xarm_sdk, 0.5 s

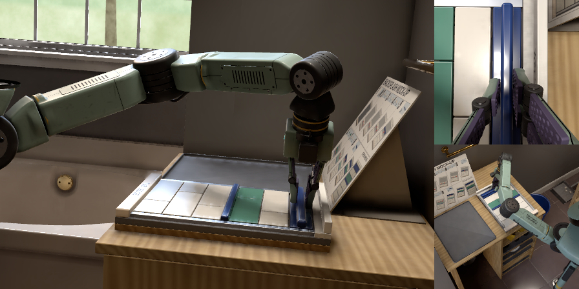R 809 -150 63, 12 33 -94, 94 -35 0, 15. Base. Camera 378 -1171 360, 24 95 -19, 97 -23 7
arm.set_servo_cartesian([809.4, -149.5, 63.5, -179.9, -20.5, 69.5])
arm.set_gripper_position(109)
base.move(0.0, 0.0, 0.0)

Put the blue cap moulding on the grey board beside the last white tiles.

arm.set_servo_cartesian([809.5, -149.5, 61.5, -180.0, -20.0, 69.6])
arm.set_gripper_position(224)
